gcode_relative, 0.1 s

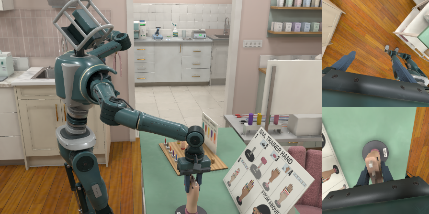R 208 -725 136, 0 0 -100, -96 27 0, 30. L 294 494 376, 0 0 -100, 0 -100 0, 110. Base. Camera -385 -1530 801, 46 82 -33, 87 -49 1

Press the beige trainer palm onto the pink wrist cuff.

T1 G91 G1 X0.2 Y0.0 Z-2.4 A0.0 B0.0 C0.0 S0.3
